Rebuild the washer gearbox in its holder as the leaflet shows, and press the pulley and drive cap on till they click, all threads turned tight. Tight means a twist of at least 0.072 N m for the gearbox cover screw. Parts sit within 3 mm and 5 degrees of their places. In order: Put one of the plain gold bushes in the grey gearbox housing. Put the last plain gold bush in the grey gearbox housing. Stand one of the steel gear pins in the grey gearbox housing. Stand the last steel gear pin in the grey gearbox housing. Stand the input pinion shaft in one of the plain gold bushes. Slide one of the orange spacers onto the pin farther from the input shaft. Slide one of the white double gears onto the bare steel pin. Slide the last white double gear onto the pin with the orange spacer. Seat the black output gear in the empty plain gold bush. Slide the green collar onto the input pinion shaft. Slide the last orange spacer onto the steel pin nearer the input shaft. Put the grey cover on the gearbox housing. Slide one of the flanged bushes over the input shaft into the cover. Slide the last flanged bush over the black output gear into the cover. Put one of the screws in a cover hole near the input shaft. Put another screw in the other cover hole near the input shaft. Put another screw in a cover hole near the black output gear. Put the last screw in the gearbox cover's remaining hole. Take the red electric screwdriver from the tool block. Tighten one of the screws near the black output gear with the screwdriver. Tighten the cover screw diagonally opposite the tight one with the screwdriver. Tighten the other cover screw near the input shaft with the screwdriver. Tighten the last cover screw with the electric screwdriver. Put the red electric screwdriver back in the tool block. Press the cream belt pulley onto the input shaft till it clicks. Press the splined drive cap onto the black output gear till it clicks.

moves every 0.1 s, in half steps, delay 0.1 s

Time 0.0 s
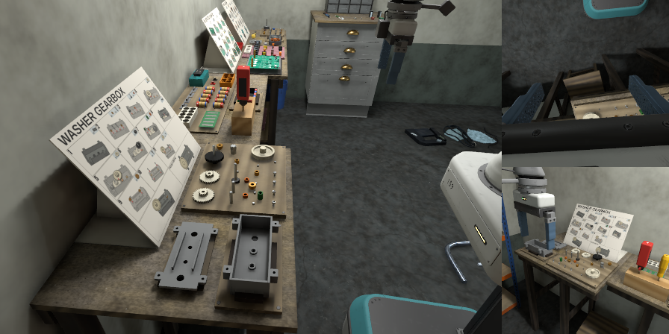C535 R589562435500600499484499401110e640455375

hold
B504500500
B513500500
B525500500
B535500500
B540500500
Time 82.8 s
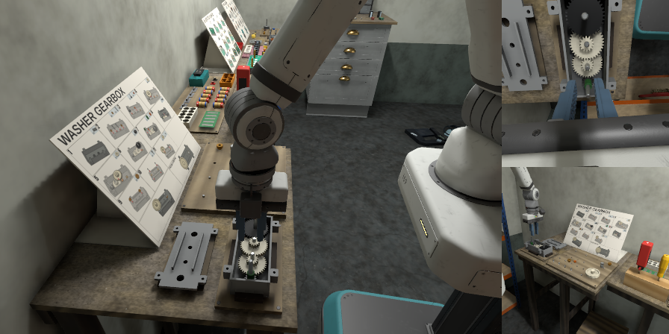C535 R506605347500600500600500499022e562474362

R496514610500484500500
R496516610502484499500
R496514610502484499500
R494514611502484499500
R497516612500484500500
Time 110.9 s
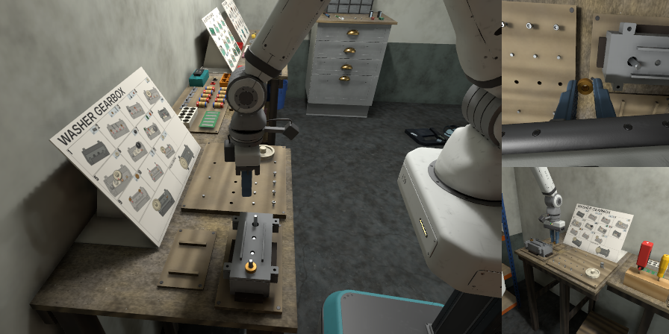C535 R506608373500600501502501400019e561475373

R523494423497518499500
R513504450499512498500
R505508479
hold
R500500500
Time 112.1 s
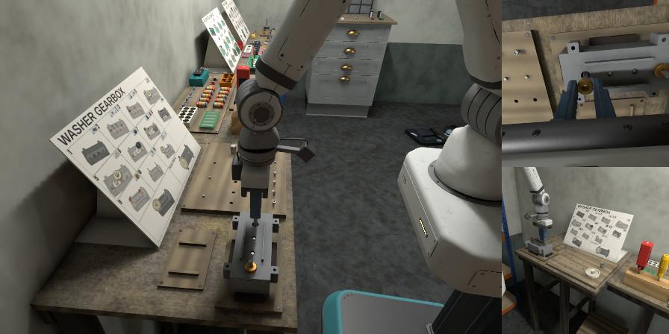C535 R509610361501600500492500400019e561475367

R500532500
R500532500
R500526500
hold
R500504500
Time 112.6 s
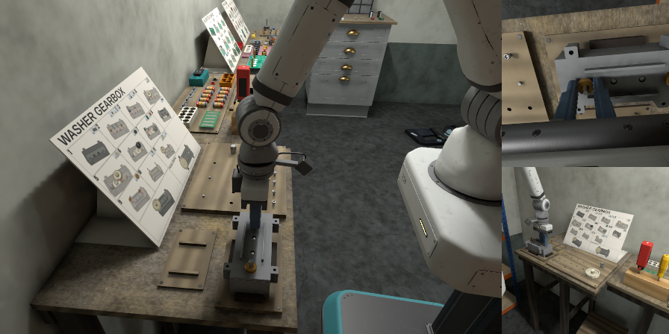C535 R509617361501600500492500400019e556479367

hold
hold
R500500500500500500510
hold
hold
hold
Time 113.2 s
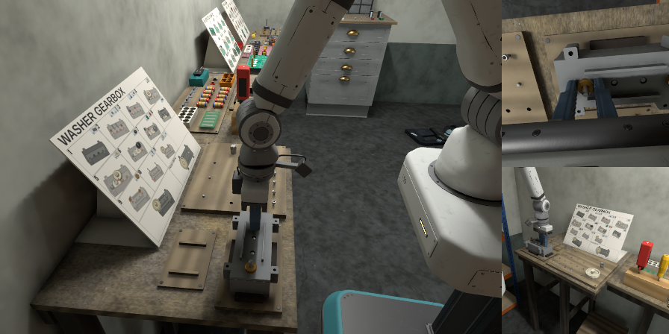C535 R509617361501600500492500400029e556479367

hold
hold
R500482500
R501462504
R508442516
R517438534500500500496
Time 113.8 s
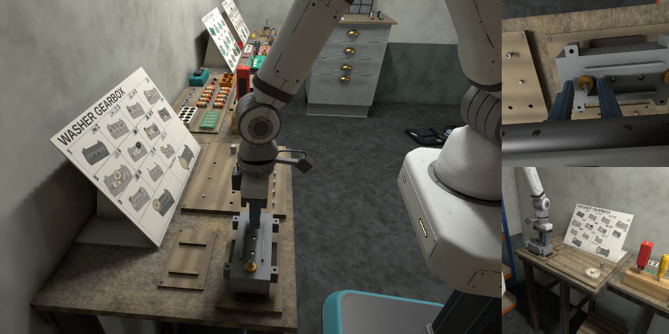C535 R509612362501600500492500400029e561475368

R527466560
R534506579500500500493
R535532587
R534540586
R531552572
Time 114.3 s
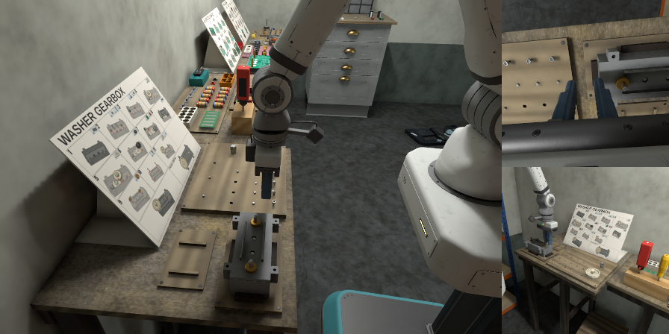C535 R516610380500600500492500400022e564472379

R524564553
R511560530
R504546511
R503522501
R502506499
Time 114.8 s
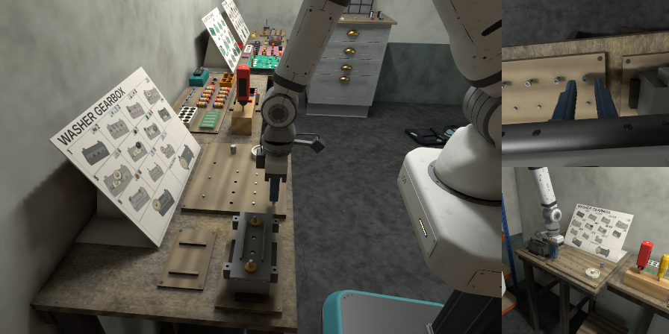C535 R520623389501600500492500400022e556479384

R500500500
hold
hold
R500506500
R500512500
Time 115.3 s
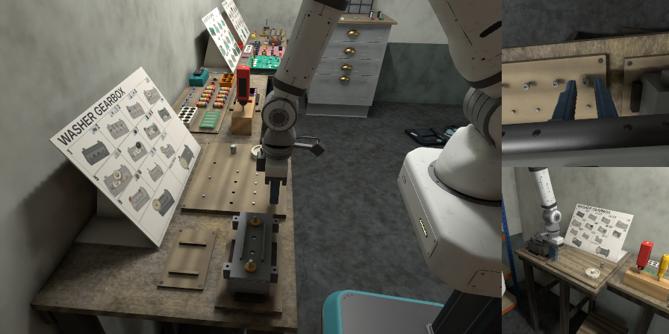C535 R520624389500600500492500400022e555480384

R500516500
R500514500
R500510500
R500506500
hold
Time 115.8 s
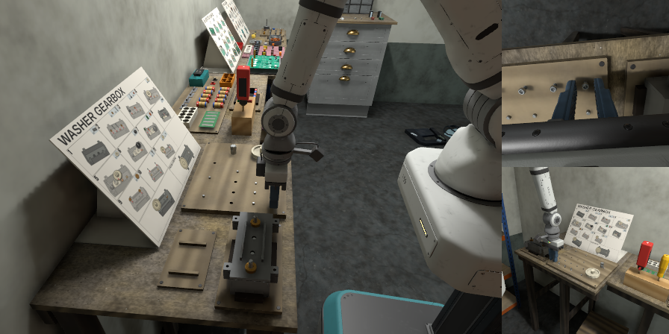C535 R520627389501600500492500400022e553482385

hold
R500498500500500500484
hold
R500500500
hold
hold
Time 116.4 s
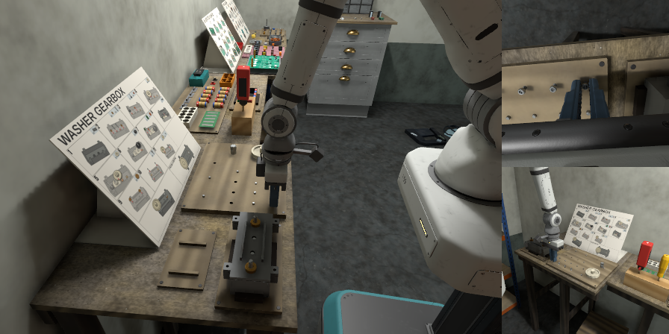C535 R520627389501600500492500400008e553482385

hold
hold
R500500500500500500497
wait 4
R500482500
R500458500
R500430496
R497414486
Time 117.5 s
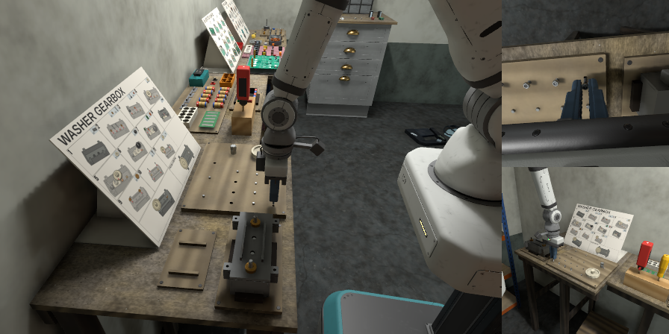C535 R520617389500600500492500400008e559477383

R483420461
R470438436
R460462417
R458476409
R458482405
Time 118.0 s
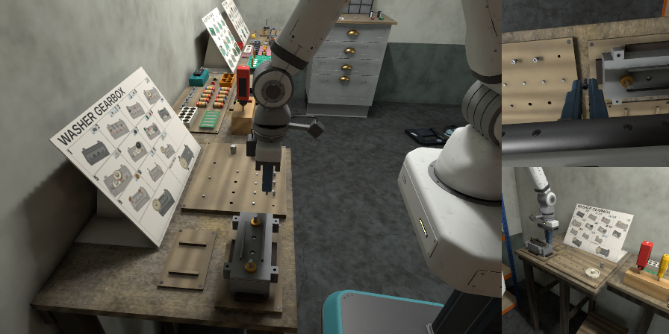C535 R512604370501600501492501400008e566471373

R458484405
R458484405
R458484405
R456484405
R458490409
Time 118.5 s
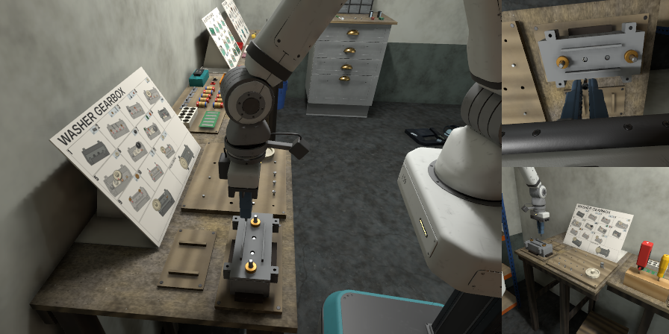C535 R502600347501600501492501400008e563474361

R465520423
R474548441
R486556467
R493544488
R502524499
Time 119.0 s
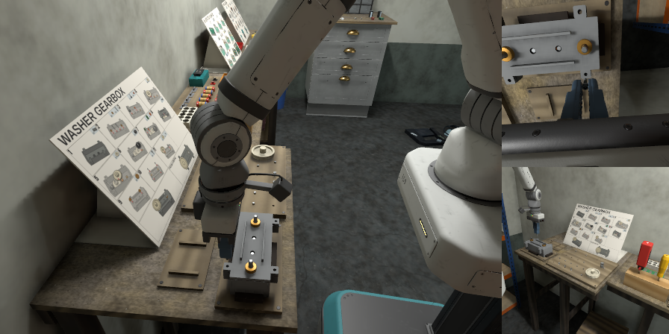C535 R496610334501600501492501400008e555482353

hold
hold
hold
R500502500
R500506500
R500508500
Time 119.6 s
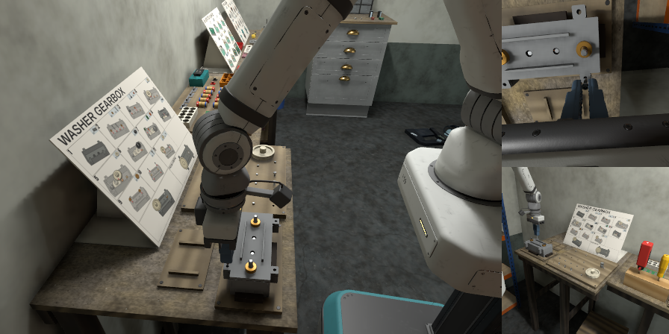C535 R496611334501600500492500400008e554483353

R500508500
R500508500
R500506500
R501504502
hold
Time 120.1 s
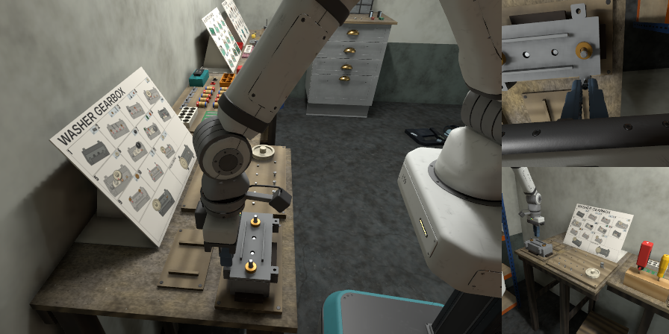C535 R496613334501600500492500400008e553484353

hold
hold
R499504498
R499510498
R500514500
R500514500
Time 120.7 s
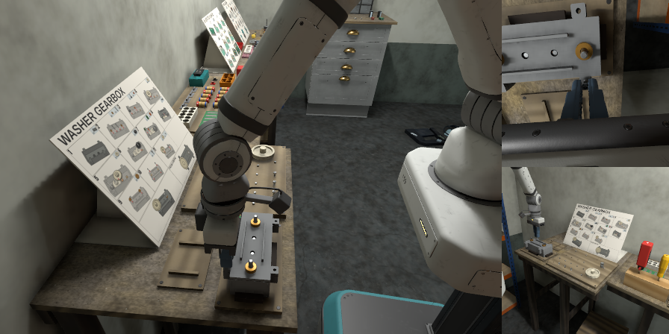C535 R496615334501600500492500400008e552485352

hold
hold
hold
R503500501500500500509
hold
hold
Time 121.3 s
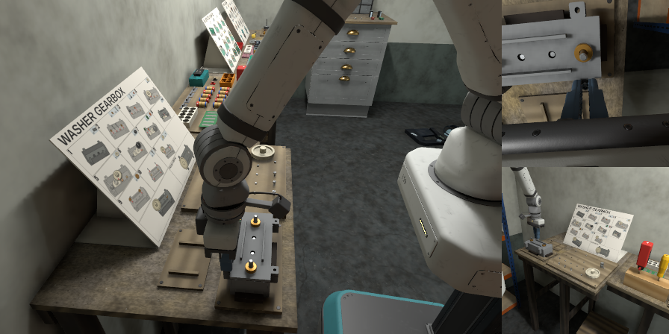C535 R496616334501600500492500400009e551485352

hold
hold
hold
R500480500
R502460506
R510446528
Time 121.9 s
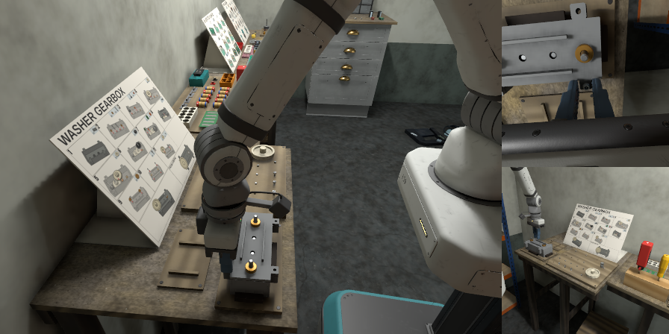C535 R496612335501600500492500400017e554483353

R520448554
R529470577
R536496591
R538512597
R539514599500500500503
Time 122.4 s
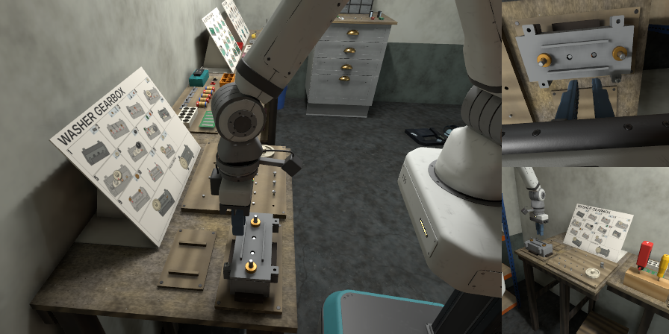C535 R503606352501600500492500400017e560475364

R538512597
R538512597
R538512597
R539514599
R539514599
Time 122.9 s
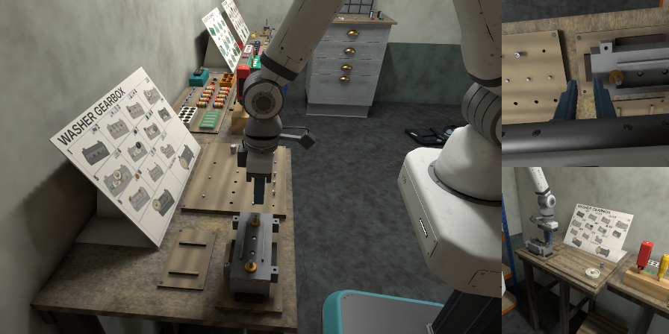C535 R514610380500600499492499400020e563473378

R537518595
R533534584
R527552567
R515556539
R506546515
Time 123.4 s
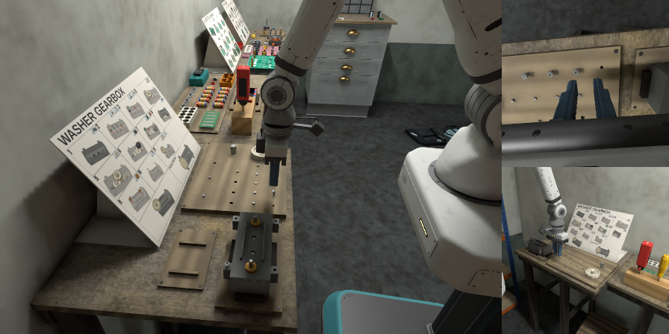C535 R521619399500600499492499400020e559478390

R501524502
R500508500
hold
hold
R500506500
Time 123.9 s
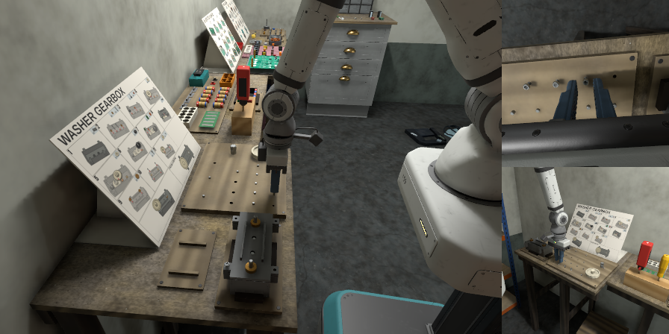C535 R521624400500600500492500400020e557480391

R500512500
R500516500
R500514500
R500510500
hold
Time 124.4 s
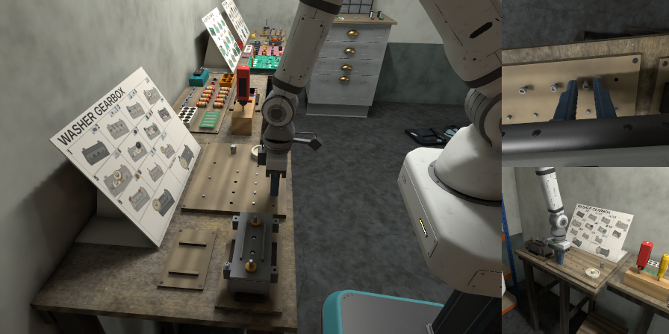C535 R521627400500600500492500400020e554482392

R500502500
R502500499500500500487
hold
R500500500
hold
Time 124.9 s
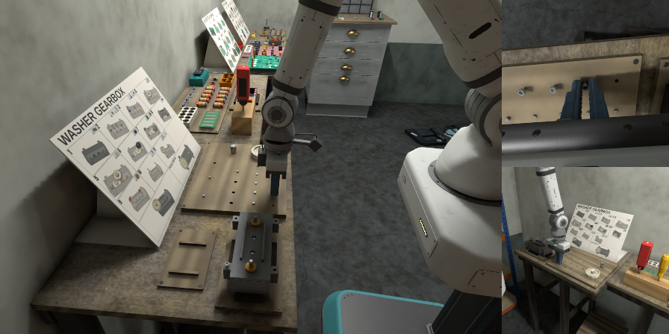C535 R521627400501600500492500400008e554482392

R500500500500500500497
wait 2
R500478500
R500454496
R499432475
R497428446
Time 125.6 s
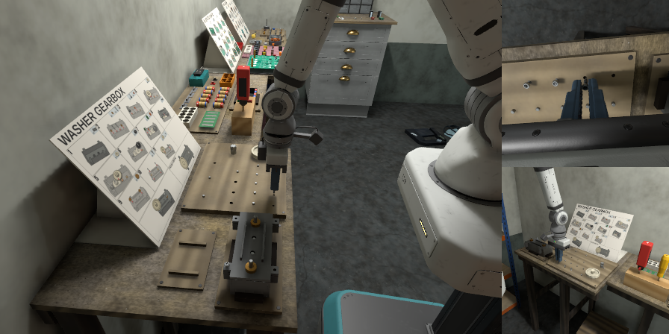C535 R521619398500600500492500400008e560477389

R495446417
R494470398
R493482389
R494484387
R494486387
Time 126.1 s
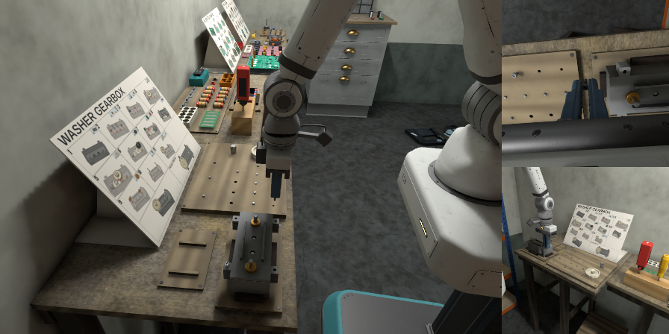C535 R520610372501600501492501400008e566471373

R492486388
R492486388
R492486388
R492492388
R493500396
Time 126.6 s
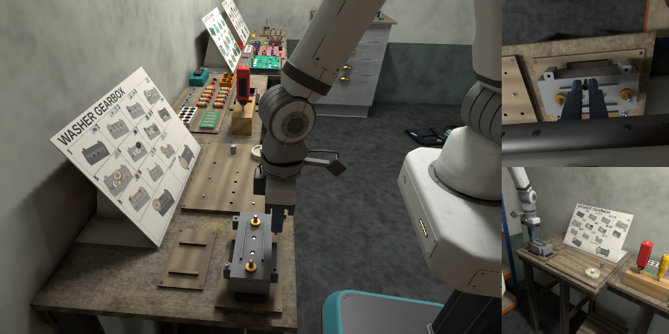C535 R518606343500600501492501400008e568471358

R496518427
R497532463
R498526488
hold
hold
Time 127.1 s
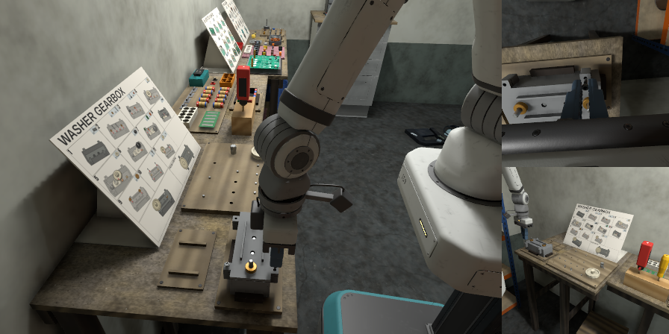C535 R518611333501600500492500400008e565475352

hold
R501502502
R501504502
R501508502
R500508500
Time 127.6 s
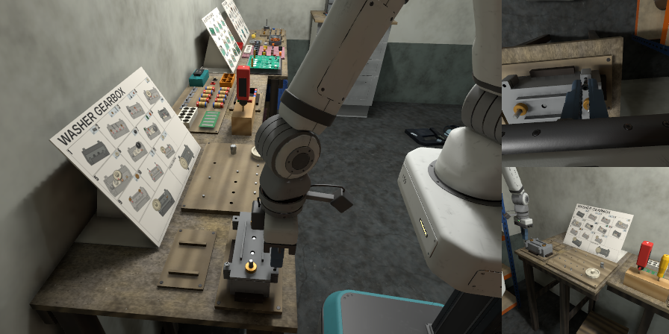C535 R518612333500600500492500400008e564475352

R500508500
R500506500
R500504500
R500502500
hold
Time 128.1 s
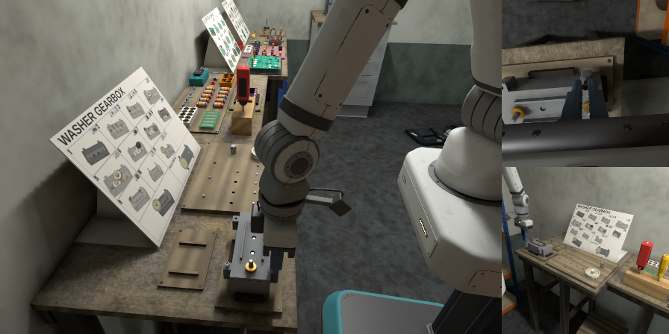C535 R518613333501600500492500400008e563476351

hold
R500504500
R499510498
R499514498
R500516500
R500518500
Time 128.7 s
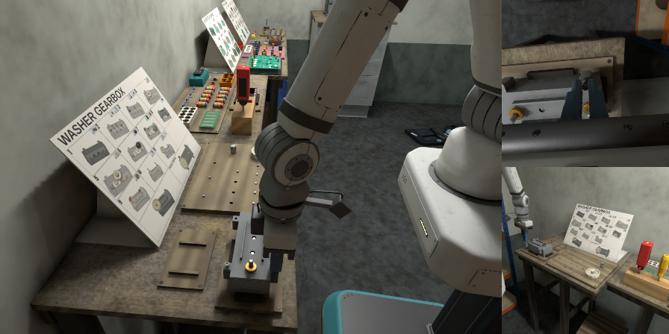C535 R518614333500600500492500400008e562477351

hold
hold
hold
R504514500501500497509
hold
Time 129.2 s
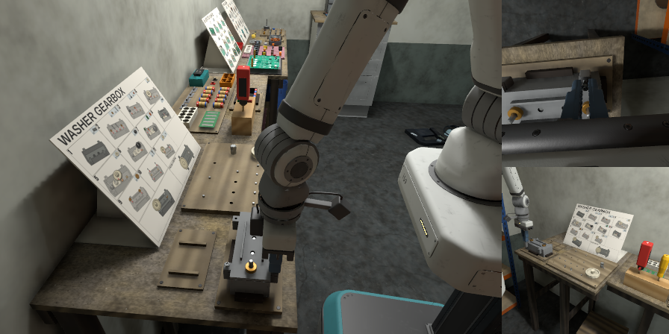C535 R517615333500600500492500400008e562477351

hold
R501508502500500500500
hold
hold
hold
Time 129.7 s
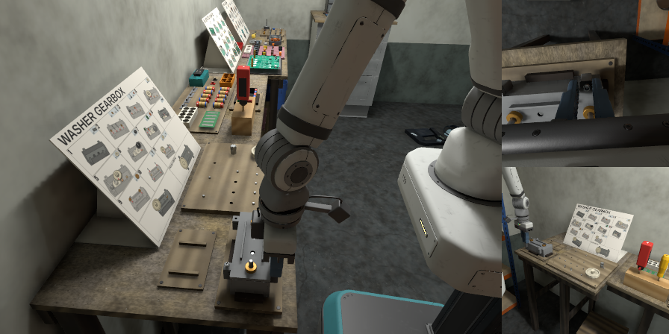C535 R518616333501600500492500400017e561478351

R499480503
R501464515
R505470547
R505488581
R506502602
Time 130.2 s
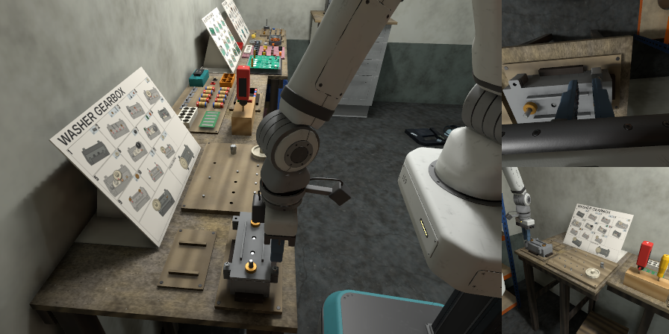C535 R518611345500600500492500400017e564474357

R506506607
R507506606
R507506606
R507506606
R508508608502500499503
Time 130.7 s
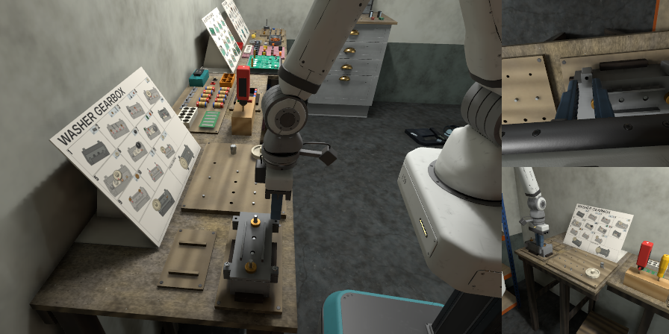C535 R520613373501600499492500400017e564473372

R506508607
R506506607
R506506607
R507510606
R505522600
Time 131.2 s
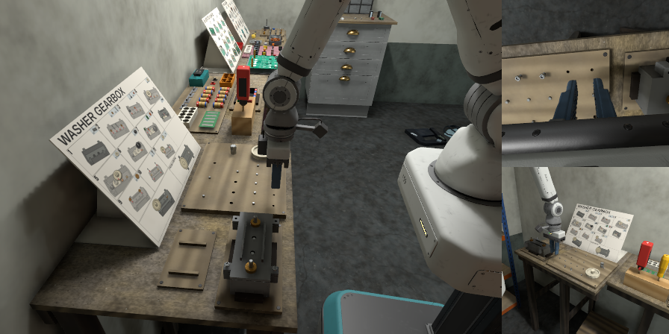C535 R521615397501600499492500400020e563474388

R505532588
R502540557
R501540525
R500524504
R500508500
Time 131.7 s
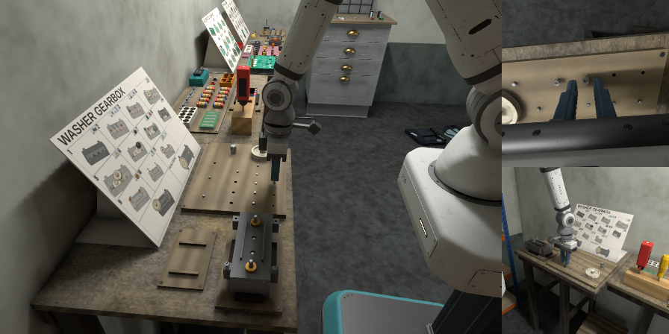C535 R522624410501600500492500400020e558481397

hold
hold
R500508500
R500514500
R500516500
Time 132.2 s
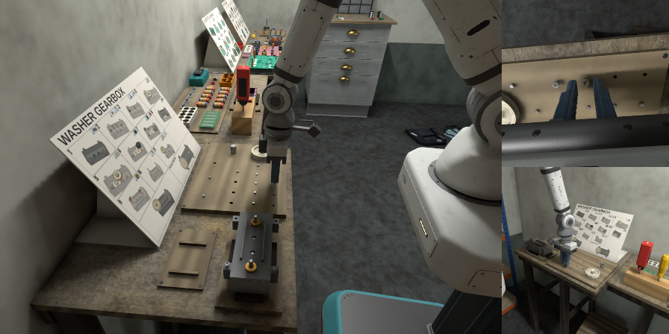C535 R522625410501600500492500400020e557482398

R500514500
R500510500
hold
hold
R502500499500500500486
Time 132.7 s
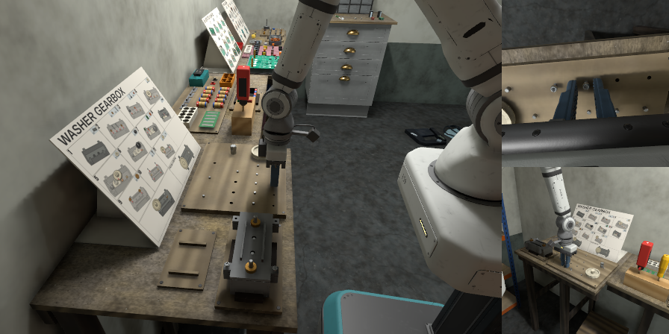C535 R522627410501600500492500400020e555483398

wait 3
R500500500
R500500500500500500497
hold
hold
R500482500
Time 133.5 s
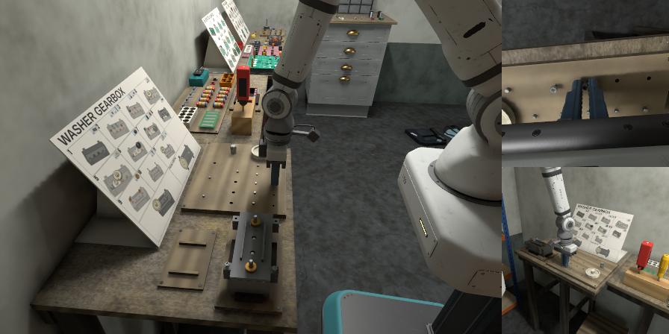C535 R522627410501600500492500400008e555483398

R499462496
R490444478
R478440457
R465454434
R457472418
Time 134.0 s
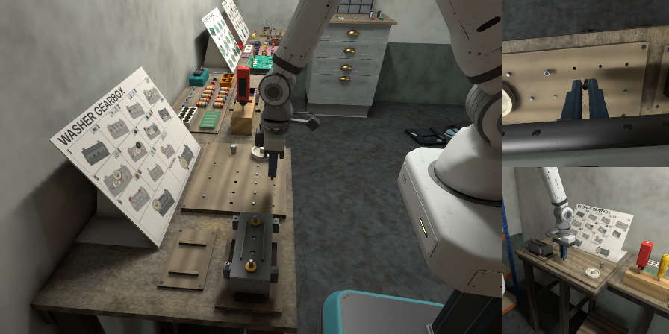C535 R518615402501600500492500400008e561476390

R454484410
R452486411
R454486410498500501500
R454486410
R455486412
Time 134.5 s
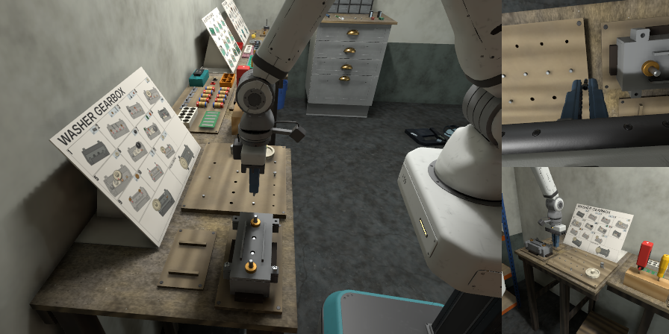C535 R506611379501600500492500400008e558476377

R457488420
R469498441
R480508465
R492508484
hold
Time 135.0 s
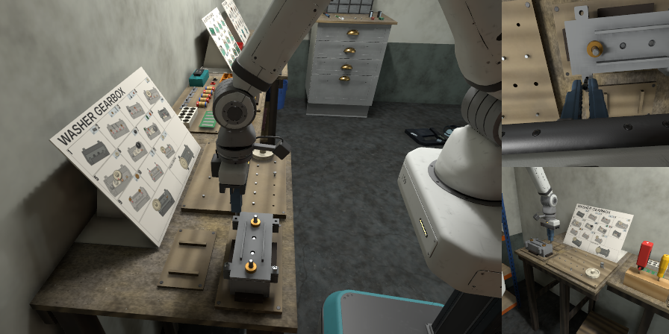C535 R499611365501600500492500400008e555479369

hold
hold
R501502502
R501504502
R501508502
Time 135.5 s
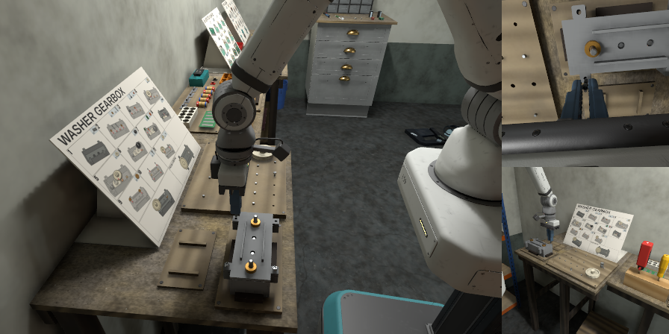C535 R499611365501600500492500400008e555479370

R501508502
R500508500
R500506500
R500504500
hold
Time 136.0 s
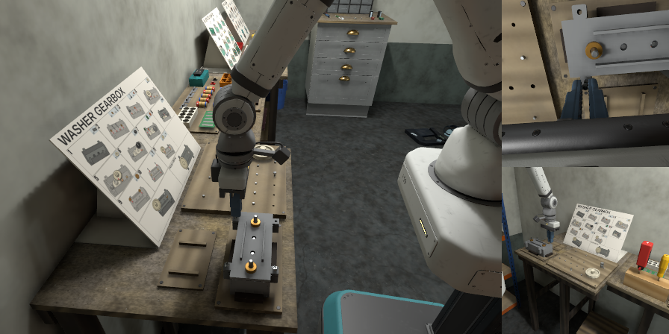C535 R499613365501600500492500400008e554480370

R500500500
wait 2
R500504500
R500510500
R499514498
R500514500
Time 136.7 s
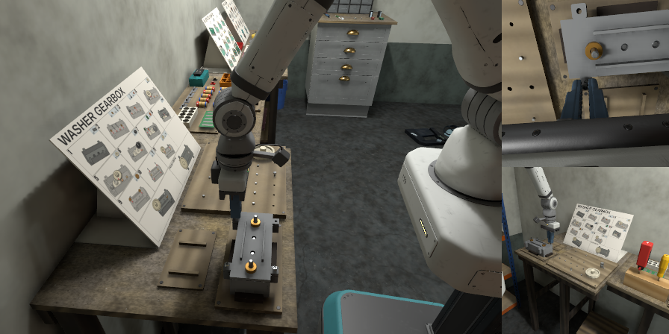C535 R499615365501600500492500400008e553481369

R500510500
hold
hold
hold
R501498502500500500509
hold
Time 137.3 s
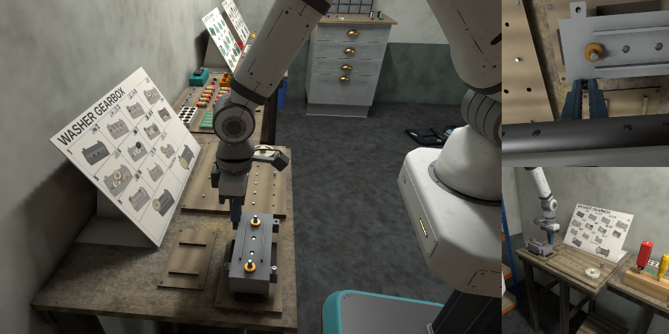C535 R499617365501600500492500400009e552482369

hold
hold
hold
hold
R504480505
R508464516
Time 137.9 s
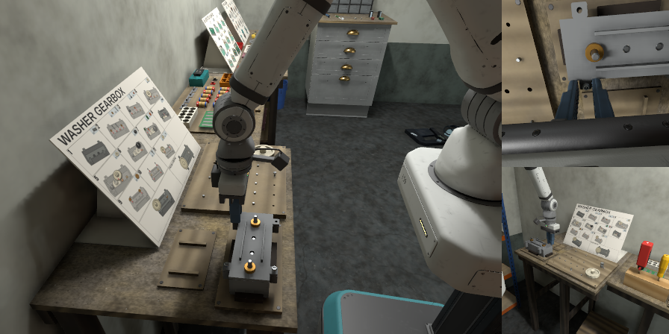C535 R499615366501600500492500400017e553481370

R523470551
R538492584
R544506601
R547508602500500500503
R547508604
